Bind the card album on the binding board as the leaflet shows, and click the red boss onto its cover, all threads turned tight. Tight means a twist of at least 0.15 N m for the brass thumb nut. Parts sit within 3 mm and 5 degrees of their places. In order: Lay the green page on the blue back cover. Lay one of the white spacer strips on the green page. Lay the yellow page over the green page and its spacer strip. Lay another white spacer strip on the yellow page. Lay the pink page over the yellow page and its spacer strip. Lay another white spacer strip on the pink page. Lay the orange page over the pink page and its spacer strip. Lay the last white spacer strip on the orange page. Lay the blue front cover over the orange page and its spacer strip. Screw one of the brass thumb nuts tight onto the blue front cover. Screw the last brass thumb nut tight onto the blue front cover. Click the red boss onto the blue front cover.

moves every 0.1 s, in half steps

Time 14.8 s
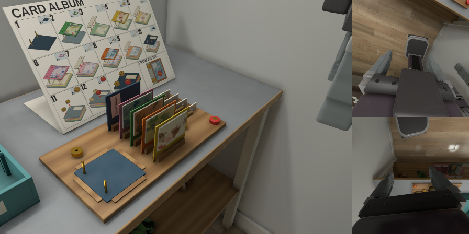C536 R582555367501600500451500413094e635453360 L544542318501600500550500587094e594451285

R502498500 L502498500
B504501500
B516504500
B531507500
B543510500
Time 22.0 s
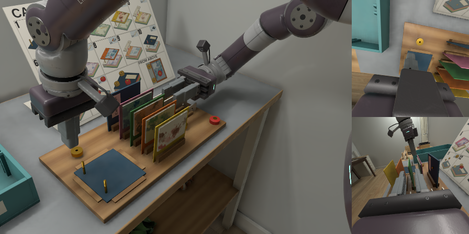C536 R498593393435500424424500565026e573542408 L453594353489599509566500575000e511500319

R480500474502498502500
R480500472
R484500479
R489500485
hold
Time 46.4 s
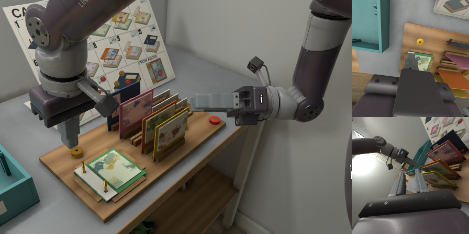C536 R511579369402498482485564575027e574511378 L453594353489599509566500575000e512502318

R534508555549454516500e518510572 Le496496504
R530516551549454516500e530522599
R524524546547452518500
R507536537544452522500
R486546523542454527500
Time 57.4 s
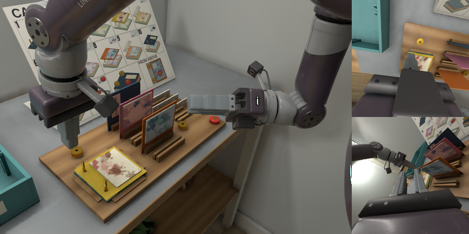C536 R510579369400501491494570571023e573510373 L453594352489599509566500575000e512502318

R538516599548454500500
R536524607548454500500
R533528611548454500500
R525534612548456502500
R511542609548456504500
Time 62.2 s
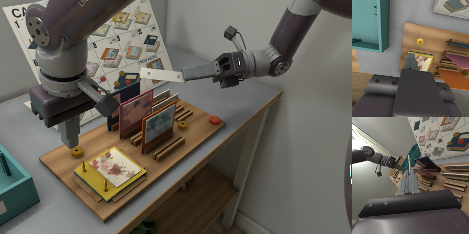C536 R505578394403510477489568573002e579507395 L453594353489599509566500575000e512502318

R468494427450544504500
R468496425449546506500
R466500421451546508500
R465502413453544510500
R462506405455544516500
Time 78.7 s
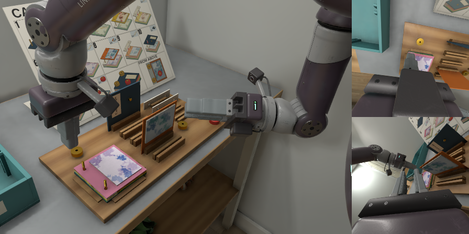C536 R508579366400499496497574567023e571511364 L453594352489599509566500575000e512502318

R541502594548452498500e535492667
R536514607550452500500
R531524615550452500500
R527530619550454500500
R516534620548456500500
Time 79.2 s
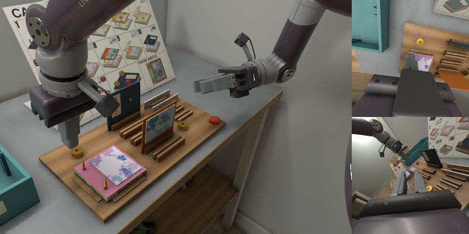C536 R515584394411509456462539584023e582512402 L453594353489599509566500575000e512502318

R501538616544458504500
R485542611542460505500
R473544606540460507500
R470546594533464509500
R472554570527470508500
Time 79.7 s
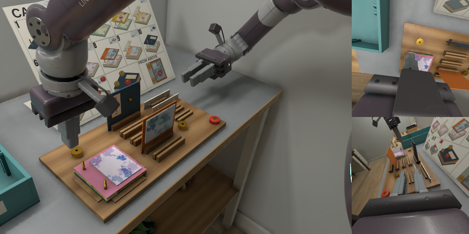C536 R510597422432523431431508571023e579531422 L453594353489599509566500575000e512502318

R481552543521478508500
R487542515513486507500
R492526499506494504500
R496510496
hold
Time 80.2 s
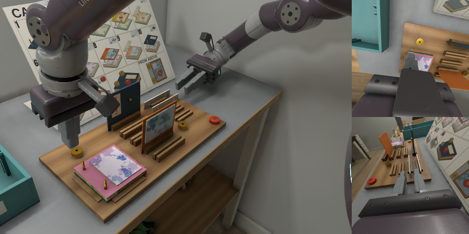C536 R508605426438526426424500565023e576546426 L454594353489599509566500575000e512502318

hold
R500496498500500502500
hold
R497504492
R491512483
R486516477
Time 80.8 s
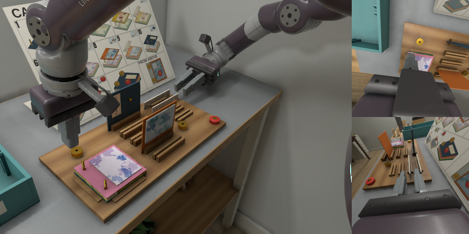C536 R507607425437526426424499565023e575547426 L454594353489599509566500575000e512502318

R484512477
R489506483
hold
R500498496
hold
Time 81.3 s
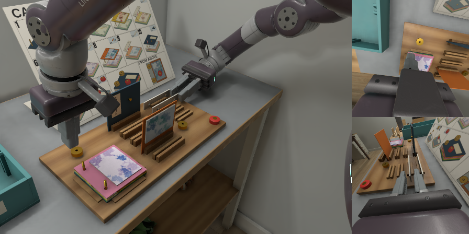C536 R504609421437526426424499565023e573548424 L454594353489599509566500575000e512502318

R502498498500500500478
hold
hold
hold
hold
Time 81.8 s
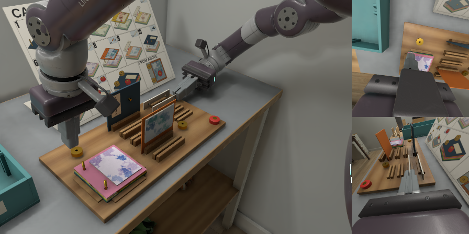C536 R504609421437526426424499565002e573548424 L453594353489599509566500575000e512502318

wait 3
R500498496
hold
R500498496
hold
hold
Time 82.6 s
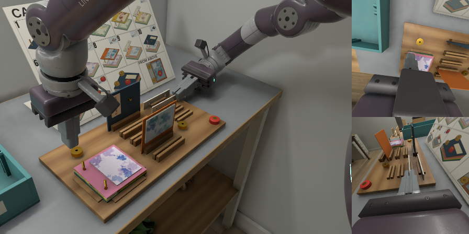C536 R504609421437526426424499565002e573548424 L453594353489599509566500575000e512502318

R502490498
R502478498
R502454496498502498500
R504432494494506498500
R509422487485518493500
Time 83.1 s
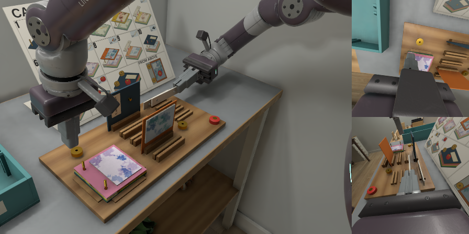C536 R504600421436525428425501567002e574539423 L453594353489599509566500575000e512502318

R514420477473530488500
R515426467465538485500
R512438457459544483500
R502454446453546484500
R493466435451546486500
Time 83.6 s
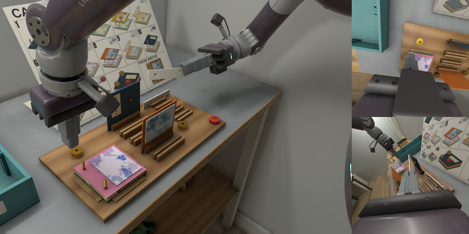C536 R506583411415516449457536583002e581516412 L454594353489599509566500575000e512502318

R488472431453546488500
R486476429453546490500
R482484424450544494500
R478490422450544500500
R474494424450544504500
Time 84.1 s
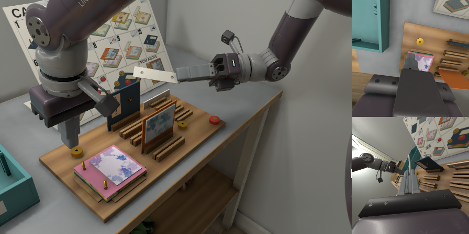C536 R502578392402508484495573568002e578507391 L454594353489599509566500575000e512502318

R474496424450544504500
R473498418451544508500
R471502411453544510500
R468508405455546514500
R466512399456546519500
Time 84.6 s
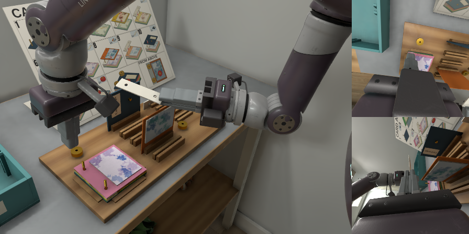C536 R493579369403501523508596529002e570512359 L453594352489599509566500575000e512502318

R466522397461540517500
R466534399465532513500
R467556409473516506500
R466572421482502499500
R454572442488496497500
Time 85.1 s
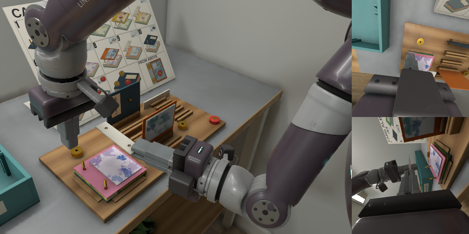C536 R484591344411502545502600500002e565530335 L453594352489599509566500575000e512502318

R447564462494494498500
R457542483
R474520496
R488506503
hold
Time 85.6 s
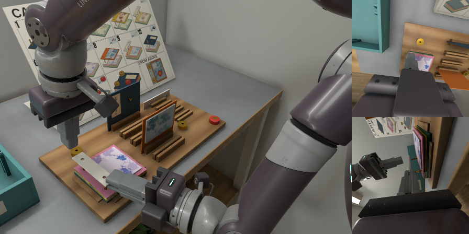C536 R475602338410504543504600498002e561542333 L453594352489599509566500575000e512502318

hold
hold
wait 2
R502496502
hold
hold
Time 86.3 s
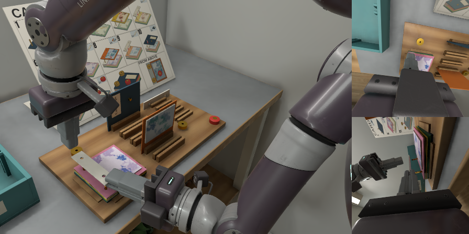C536 R474602339410504543504600498002e561542333 L453594352489599509566500575000e512502318

hold
R504500502
R506502502498498500500
R506502500
R504502500
R502504500
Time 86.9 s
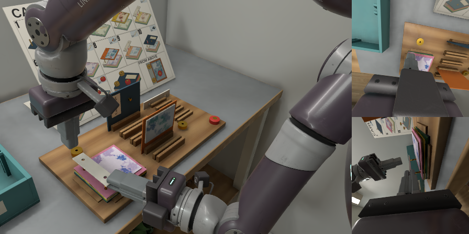C536 R475603339409505542504600497002e561542334 L453594352489599509566500575000e512502318

R502504500
R502506502
R502508502
R502508500502500494500
R504504500505500488500
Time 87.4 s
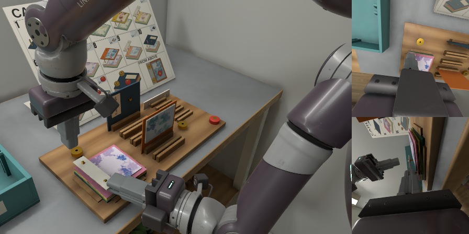C536 R475605339410507542507600498002e561544334 L453594352489599509566500575000e512502318

R504502500507498487500
R502502500505498486500
R502500500503500492500
hold
hold
R502498502500500500510
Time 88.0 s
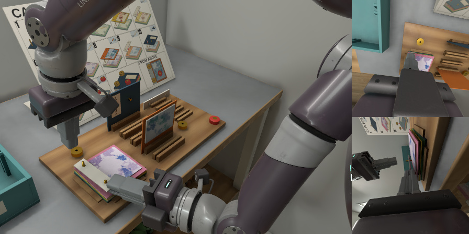C536 R475606339410512542514599502002e560541334 L453594352489599509566500575000e512502318

R502498502500500500506
hold
hold
R504498498
hold
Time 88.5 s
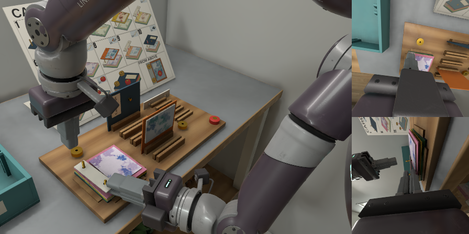C536 R475606339410512542514599502007e560541334 L453594352489599509566500575000e512502318

R510494495
R521492488
R531476486506498502520
R541450493512494505500
R549430512520488506500
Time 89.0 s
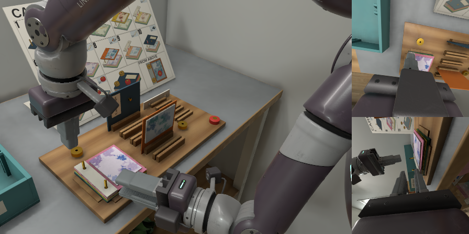C536 R481600336409509540513599506027e564535332 L453594352489599509566500575000e512502318

R559426537530484504500
R567432560536480501500
R571442570540476499500
R568452576544472498500
R564460579548466498500
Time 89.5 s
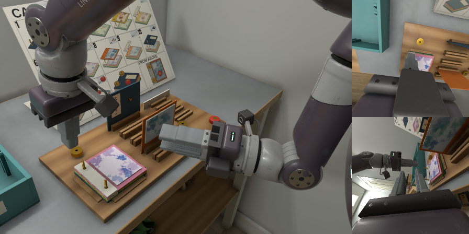C536 R498584351402500520508591540027e570517345 L453594352489599509566500575000e512502318

R560468579550462500500
R556474577552458500500
R546484574552458504500e517484644
R534494571549456510500e527504643 Le494498504
R525502568549454514500
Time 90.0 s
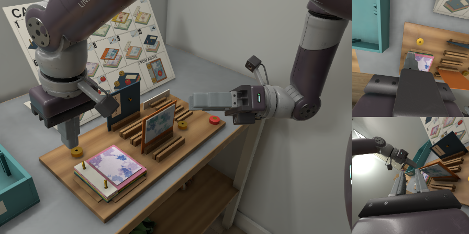C536 R510579370402498481484564575027e574511380 L453594352489599509566500575000e512502318

R519508568549454516500
R513516565549454516500
R505524559547456518500
R492534546542456521500
R474546530540454525500
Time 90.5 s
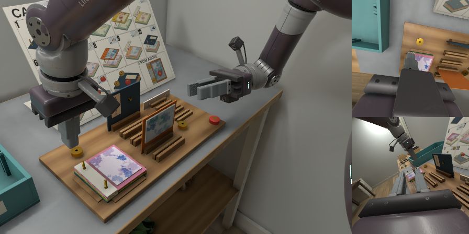C536 R512584386419498441443523579027e577520404 L454594353489599509566500575000e512502318

R468550518534460525500
R473540510525472518500
R484522503515484511500
hold
R500500498
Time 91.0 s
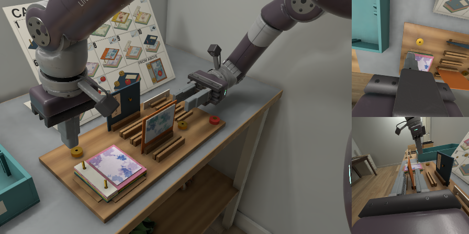C536 R506593389435500424424499565027e571534409 L453594353489599509566500575000e512502318

R502498498500500500500
hold
R500498500
hold
R496498496
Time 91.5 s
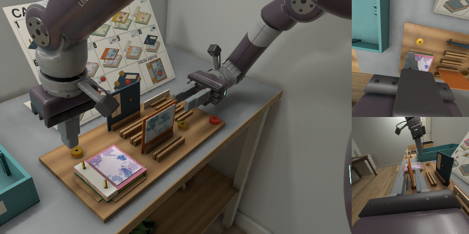C536 R506593389436500424424499564027e571534409 L453594353489599509566500575000e512502318

R491498487
R485498481
R480498476
R482498478
R487498483
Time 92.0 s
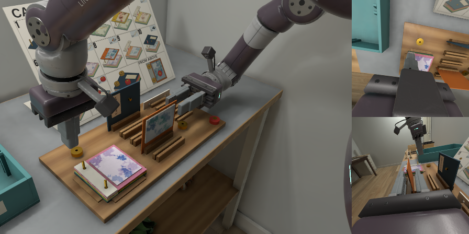C536 R501593384436500423423499564027e568534406 L453594353489599509566500575000e512502318

R493498489
hold
hold
R502498498500500500473
hold
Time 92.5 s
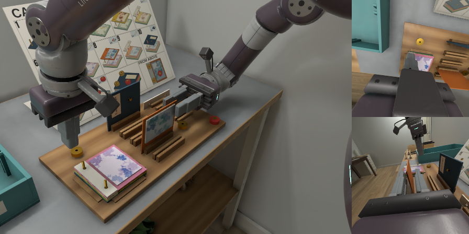C536 R500593383436500424424499564015e568534406 L453594353489599509566500575000e512502318

hold
hold
R500498502
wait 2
R500490502
R502478502
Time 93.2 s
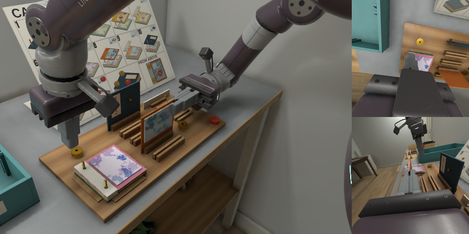C536 R500593382436500423423501564004e568534406 L453594353489599509566500575000e512502318

R502452500
R500426500
R502404498
R502392496498502500500
R498406498490512495500
